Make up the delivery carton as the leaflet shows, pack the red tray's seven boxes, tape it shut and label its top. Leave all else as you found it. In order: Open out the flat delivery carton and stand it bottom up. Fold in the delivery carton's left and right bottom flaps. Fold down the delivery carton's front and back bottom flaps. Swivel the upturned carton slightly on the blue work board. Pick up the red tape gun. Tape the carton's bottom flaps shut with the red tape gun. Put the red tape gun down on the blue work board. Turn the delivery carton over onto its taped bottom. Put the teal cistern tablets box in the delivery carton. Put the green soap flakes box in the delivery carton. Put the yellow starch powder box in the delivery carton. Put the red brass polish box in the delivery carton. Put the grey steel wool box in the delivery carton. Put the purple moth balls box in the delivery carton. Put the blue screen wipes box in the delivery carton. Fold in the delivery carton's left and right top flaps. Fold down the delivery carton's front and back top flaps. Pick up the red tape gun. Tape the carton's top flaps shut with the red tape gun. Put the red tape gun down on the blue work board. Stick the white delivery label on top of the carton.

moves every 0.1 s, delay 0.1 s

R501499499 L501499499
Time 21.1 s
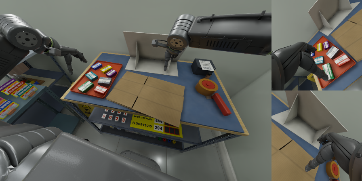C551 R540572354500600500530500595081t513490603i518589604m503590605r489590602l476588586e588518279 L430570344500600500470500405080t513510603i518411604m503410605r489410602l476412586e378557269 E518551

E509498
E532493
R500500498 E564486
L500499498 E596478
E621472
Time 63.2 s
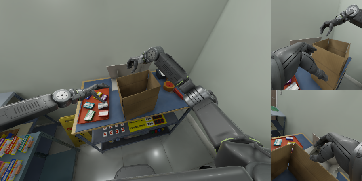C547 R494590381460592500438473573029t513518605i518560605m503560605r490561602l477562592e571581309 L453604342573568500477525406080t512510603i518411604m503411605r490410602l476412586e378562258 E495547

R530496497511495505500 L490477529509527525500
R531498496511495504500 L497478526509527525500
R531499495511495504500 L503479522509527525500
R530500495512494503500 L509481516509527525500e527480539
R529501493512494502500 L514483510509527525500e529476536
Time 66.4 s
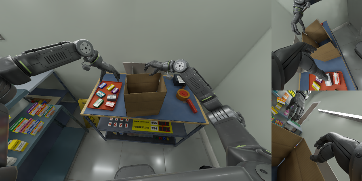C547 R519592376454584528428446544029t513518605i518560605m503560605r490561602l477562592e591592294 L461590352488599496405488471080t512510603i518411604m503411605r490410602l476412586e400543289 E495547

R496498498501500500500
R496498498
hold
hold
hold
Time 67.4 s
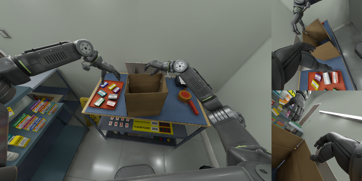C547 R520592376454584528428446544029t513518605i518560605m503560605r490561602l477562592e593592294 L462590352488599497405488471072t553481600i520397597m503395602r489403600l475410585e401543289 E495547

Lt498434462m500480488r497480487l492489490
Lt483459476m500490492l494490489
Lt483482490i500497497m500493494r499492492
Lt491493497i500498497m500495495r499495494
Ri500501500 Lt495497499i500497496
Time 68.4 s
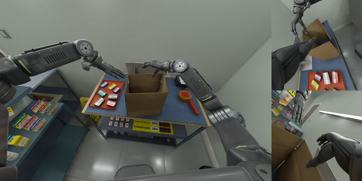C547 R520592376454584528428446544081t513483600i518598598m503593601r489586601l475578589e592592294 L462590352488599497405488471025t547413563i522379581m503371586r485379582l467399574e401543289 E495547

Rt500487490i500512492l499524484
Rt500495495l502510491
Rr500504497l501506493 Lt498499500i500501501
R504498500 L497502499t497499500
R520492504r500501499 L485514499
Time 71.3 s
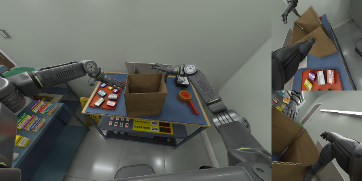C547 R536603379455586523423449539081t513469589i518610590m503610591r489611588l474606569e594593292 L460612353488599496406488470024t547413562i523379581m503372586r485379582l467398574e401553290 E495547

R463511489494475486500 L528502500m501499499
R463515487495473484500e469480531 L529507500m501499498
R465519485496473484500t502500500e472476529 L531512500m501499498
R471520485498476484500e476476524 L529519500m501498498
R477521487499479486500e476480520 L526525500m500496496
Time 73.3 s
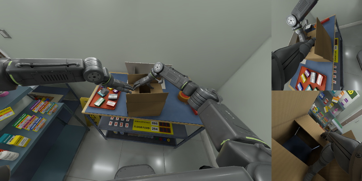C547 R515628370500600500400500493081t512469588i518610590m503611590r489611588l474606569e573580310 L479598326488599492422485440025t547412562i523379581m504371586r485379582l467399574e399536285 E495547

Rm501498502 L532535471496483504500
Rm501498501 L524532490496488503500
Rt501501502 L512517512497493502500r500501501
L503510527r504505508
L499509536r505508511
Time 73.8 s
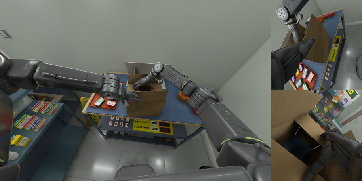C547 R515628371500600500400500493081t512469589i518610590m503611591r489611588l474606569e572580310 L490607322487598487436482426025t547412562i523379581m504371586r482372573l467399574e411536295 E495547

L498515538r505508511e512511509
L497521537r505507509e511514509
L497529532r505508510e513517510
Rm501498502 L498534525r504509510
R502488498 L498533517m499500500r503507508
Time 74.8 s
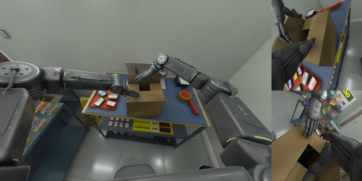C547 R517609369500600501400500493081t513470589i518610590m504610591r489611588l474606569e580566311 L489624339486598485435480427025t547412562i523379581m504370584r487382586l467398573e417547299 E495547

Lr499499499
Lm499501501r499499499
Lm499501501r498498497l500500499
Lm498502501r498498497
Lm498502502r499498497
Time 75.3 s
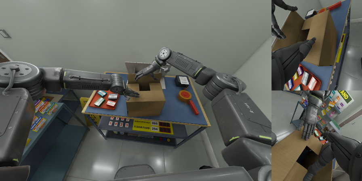C547 R518606369500600500400500493081t512469589i518610590m503610591r489611588l474606569e581563311 L489623339486598486435480427025t547412562i523379581m504371586r486382586l467399575e417547299 E495547

R503499502501509502500 Lm499501500r499497496l500500499
R508498507503521506500 Lm499502501r499496495l499497497
R512497511504532509500 Lm499501500
R513496512505537510500 Lm499501499r500497496
R511496513504538511500e528500483 Lm499501499
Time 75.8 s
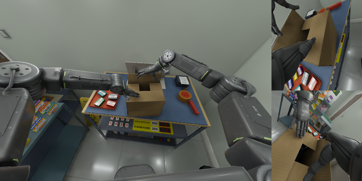C547 R521605372492600505404491526081t512469589i518610590m503610591r489611588l474606569e590565306 L489623339486598486435480427024t547412562i523379581m503371586r485381585l466398573e416547299 E495547

R507496515505538511500e521494488 Lm499501499l500500499
R504500516504535510500e514496491 Lm499500498
R502507515504531509500e507500495 Lm499499497
R500521512503522507500e500507499 Lm500499496l501500500
R500537509502513504500e494516501
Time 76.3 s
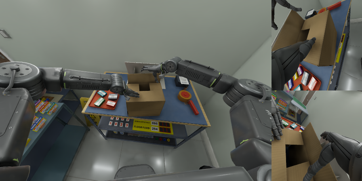C547 R523607380483597518431476568081t512469589i518610590m503610591r489611588l474606569e597564302 L489624340486598485435480427025t547412562i523379581m503370584r485381585l467399575e417547299 E495547

R500534496500505500500 Lm500498495l500498497
R501515479497502497500 Lm500500497r500498497
R501499465494500494500 Lr499498496
R501496458491500492500 Lm499501501r499497496
R501501459490499491500 Lm500501504r498497495
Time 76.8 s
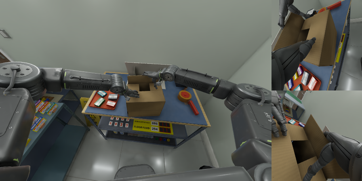C547 R524615371488598513434483573081t512469589i515612588m503610591r489611588l474606569e600566299 L489624339486598485435480427025t547412562i523379581m503370580r488380585l467399575e417547299 E495547

R500507463490499491500i503498502 Lm500501505r496497495l499498497
R499515468490499491500i504497502 Lr496497494
R499521473490499490500i504496503 Lr497497494
R499526480490499491500i504495504 Lm499502503r500500499
R499530486490499491500i505492507e488504509
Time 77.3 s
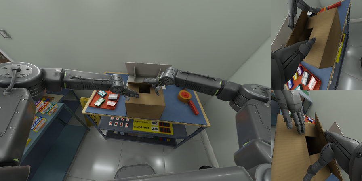C547 R525620359500600500433500574081t512469589i517615585m503612590r489611588l474606569e601566299 L489624340486598485435480427026t547412562i523379581m504369583r485379583l467399574e417547300 E495547

R499527492492499493500i504491508e488503509 Lr501501500
Ri501492506 Lm500502503r500498498
R499499500i499494504 L498493499
R500479501m500498502 L498478496r500498497
R505460501i498497502 L496461489m500503504r500497497
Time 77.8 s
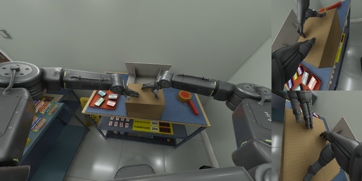C547 R525623357505600494432508573081t512469589i520608591m503611591r489611588l474606569e599565300 L489621339486598485435480427026t547412562i523379581m504369584r485379583l467399574e416546298 E495547

R512446500 L492450481m500504504
R512452499m500501499 L491456480
R508471498i499500500m500501499 L493473486m498501501e490483491
Ri499503497 Lm499499499r500498498
Ri499504497 Lm500498498
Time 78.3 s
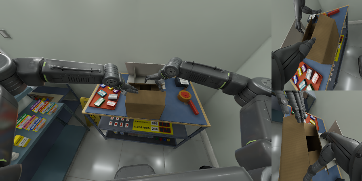C547 R529607357506600493432509573081t512469589i518607592m503611591r489611588l474606569e602559299 L486606333486598485435479426024t547412562i523379581m503372587r485378582l467398574e411537295 E495547

Ri500503498
hold
Lr500501500
Lr500501501
R500498497 L499499497r500501501
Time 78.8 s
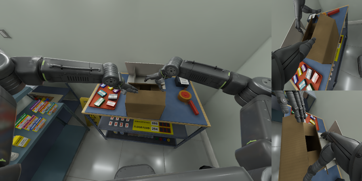C547 R529607357506600493432510573081t512469589i518610590m503611591r489611588l474606569e602559299 L486606333486598484436479427025t546412562i523379581m504371586r485378581l467398574e411536294 E495547

hold
hold
Ll500498498
Lt504502501i499502502m500502501
Lt517518511i496509510m499519513r500510509l499499499
Lt517543527i492519517m499563516r502545520l502520513
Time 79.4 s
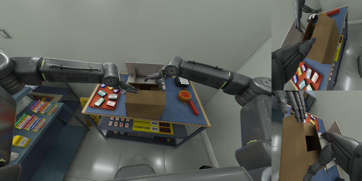C547 R529607357506600493432510573081t512469589i518610590m503611591r489611588l474606569e602559298 L486606333486598484436479427024t552416564i522382584m503377590r485380584l467397572e411536294 E495547

Lt497566538i492526518m501585487r505578501l510555511
Lt460577532i494521513m502567463r506574467l515567485
Lt451560517i497514507m502530462r504542458l511547467
Lt463533503r502511473l507516470
Lt483515497m501501494l504502487
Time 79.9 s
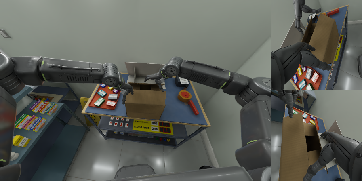C547 R529607357506600493432510573081t512469589i518610590m503611591r489611588l474606569e602559299 L486606333486598484436479427055t519505605i513410603m505463565r492466560l481467556e411536294 E495547

Lt493506498r500500495l502500495
Rt500501501i499499501m500498501 Lt497503499m500500499l501500497
Rt500505505i498494506m500483506r500490505l500498503
Rt501511510i496487511m500447500r500457509l502479516 Ll500500499
Rt502516512i496483512m501436484r501430488l506445515
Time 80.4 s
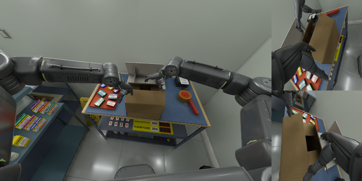C547 R529607357506600493432510573081t513473594i516605595m503588597r489596595l475601575e602559299 L486606333486598484436479427061t513511603i513411604m505463562r492466556l482467551e411536294 E495547

Rt502515509i497484508m502449470r502438466l508432488
Rt501511505i499489505m502475471r502466461l505451465
Rt499506502i500494503r501491477
Ri500495502r501499494l501497487
Rt499503501i500495502r500500497l501500495 Li500501500
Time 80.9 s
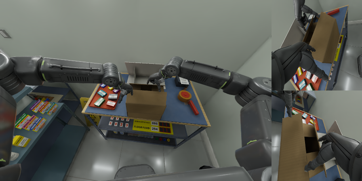C547 R529607357506600493432509573061t513490603i513590604m505536563r491534558l482532553e602559299 L486606333486598484436479427061t513511603i513411604m505463562r492466556l482467550e411536294 E495547

R515492496501504505500t499505501m500500499 L487506490502496493500t500498501i500502501
R538481492504510514500t500510503i500495502m500500499r500500497 L468517477505490483500t500489503i500510503m500500499r500500499l500500499
R557475485505515523500t500515503i500489503m500500497r500500497l500500498 L455524470507485474500t500498501i500504501m500501500r500501500
R565477478505518527500t500499500i500499500m500501500r501500500l500501500 L453526472509484470500t500495501i500507502m500501500r500500499
R561496473500518528500t500495499m500500501r500500501l500500501 L461526492510485469500t500487502i500514502m500500498r500500498l500500498
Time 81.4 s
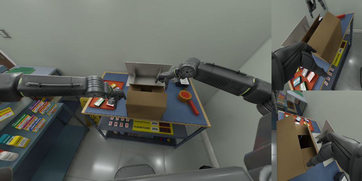C547 R545600353482598499445491583044t513501606i513579607m505537561r492534554l482533549e618558280 L474613325514599492445501416051t513506605i513419606m505464562r492467555l482467550e390548278 E495547

R551523471494516527500l500500501 L470526519511486470500t500495501i500501500m500499500r500499500l501500500
R541549481489517526500 L478531544505485473500t500490502i500507501m500500498r500499499l501499499
R533564496487520524500 L483536558496484476500t500509498i500489498m500500501r500500502l500500501
R528569510487524522500 L490540564486483478500t500509498m500500501l500500501
R523569518487527520500e492523514 L496542564480483479500
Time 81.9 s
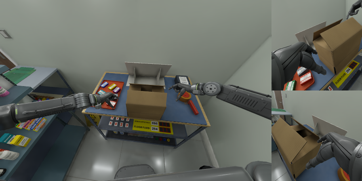C547 R561616347448585496472487595054t513494605i513584605m505536563r492534555l482533550e626560265 L466626340550587503469521407044t513499606i513422607m505464561r492466555l482467549e384564271 E495547

R507562521489526517500e487526523 L509536559480484482500
R486552520491522514500e482523532 L526527551483485486500e563496556
R472535515494515509500e482514533 L534517535489489491500
R471517508e485500530 L532508517
R475503503 L523501505
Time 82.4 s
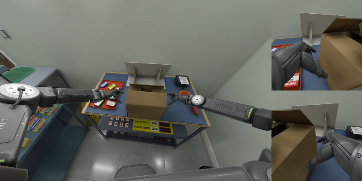C547 R557640355430571505507500600054t513494605i513585605m505536563r492534555l482533550e618570275 L475640361570571494492500400053t513506605i513416605m505463562r492466556l482467550e407564293 E495547

R480498500500500500500 L517498500500499500500
R485498499 L513498498
R489499500 L511499498
R492496500 L508496499
R495490500 L505490499
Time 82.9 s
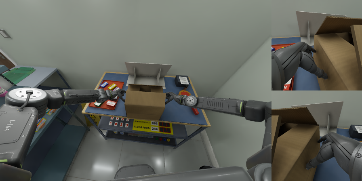C547 R552640356430571505507500600054t512494605i512585605m505536563r492534555l482533550e616566282 L481640362570571495493499400054t511507604i512416605m505463562r492466556l482467550e408567294 E495547

R491488506500496500500 L502490495500497499500
R486491517500491500500e493524503 L495492492500492499500t504499501
R481496526500486500500t504500500i504499501e485539508 L487496490501488499500i503500500
R478498530500484500500t506500500 L483497491501485500500t507500501i505501501
R477499531501483501500t507500500i505498501 L484499492501484500500t506499501
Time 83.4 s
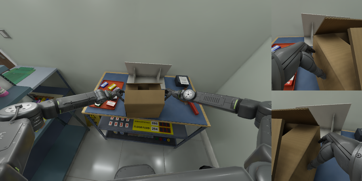C547 R547637365430572495494501600054t509494604i510586605m505536563r492534555l482533550e612573285 L477637360570571504506499400053t510506604i510415605m505463562r492466556l482467550e400582282 E495547

R476499531501484501500t507500500i505498501 L487499493500484500500t503494502i503507502m500500499r500500499l500500499
R480503523500487501500t507500500 L491503494501487499500t502488503i502512503m500500497r500500497l500500498
R487508512t507501501i505496502 L496508496t503486503i502514503r500500498l501500498
R495509503t507496500i505502500 L499509496t503489502i502509502m500500499
R501506499t506495499i504503499 L498505496t503500500i502500500m500500501r500500501l500500501
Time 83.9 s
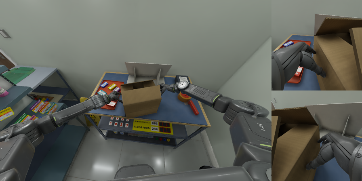C547 R542639374432571484478501597055t513493604i513584605m505536563r492534555l482533550e601581293 L472639358568571516523500403044t510500606i510422607m505463559r492466554l483467548e398591273 E495547

R508501500t505495499i503505499 L493501496t503509498i502491498m500500502r500500502
R515498502i502505498 L485498495t502512497i501488497
R516496502t499498499i499505498 L484497495i501489497m500500502l500500501
Rt496501500i497502499 L489497496
R504498499t496501500i497500500
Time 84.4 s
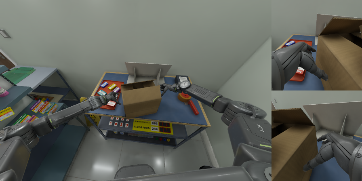C547 R546639375431571484477501597062t516488603i515590604m505536563r492534555l482533550e601582292 L467639357569571516523500403060t513510603i513411604m505464562r492466555l482467550e395590271 E495547

Rt497501500
Ri499499500
hold
hold
hold
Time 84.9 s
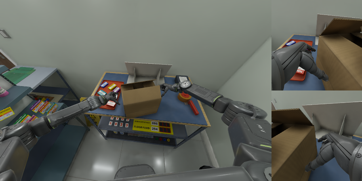C547 R547639375431571484477500597061t513489603i513589604m505536563r492534555l482533550e601582292 L467639357569571516523500403061t513511603i513411604m505464562r492466556l482467550e395590271 E495547

R500499499 L500500500
R500499500
hold
R499499499
hold
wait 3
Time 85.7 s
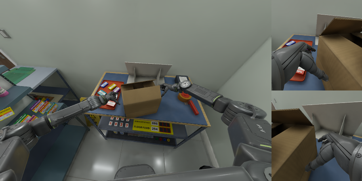C547 R547639375431571484477500597061t513489603i513589604m505536563r492534555l482533550e601582293 L467639357569571516523500403061t513511603i513411604m505464562r492466556l482467550e395590271 E495547

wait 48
R525490489499508510500 L496483493501501504500
R550482480497517520500e532509459 L493467487502502509500
R569477471496523525500e539512442 L493456482503502512500
R573477467496524525500e534512439 L497454479503502512500
R573478466495524522500e528508439 L500454480503502510500
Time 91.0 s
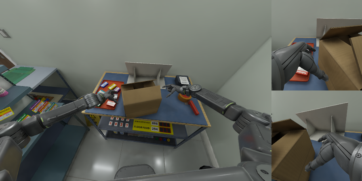C547 R563633369416554497497501600061t513489603i513589604m505536563r492534555l482533550e614585275 L465628353561577517521505402061t513511603i513411604m505464562r492466556l482467550e389582269 E495547

R570481466495523520500e523503442 L504455482503502509500
R566484466495521517500e518500445 L510458483502502507500
R562486465495519514500e514497448 L518460482
R561488462494519511500e511496449 L524462482501501502500
R561490458493518509500e507497448 L529464483
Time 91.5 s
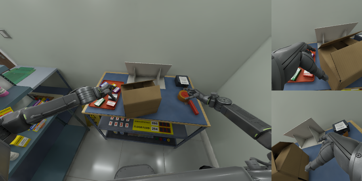C547 R593624356408530524529513595061t513489603i513589604m505536563r492534555l482533550e623585250 L469609345553583518518510402061t513511603i513411604m505464562r492466556l482467550e388575272 E495547

R562492454492518505500e503499447 L532467484
R563494451492517502500e498502448 L534470485500500499500
R562498448490516497500e497497450 L537475485500500498500
R560501446489514494500e497492455 L539479485500500497500
R557504444488512490500e495494460 L541482486500501496500
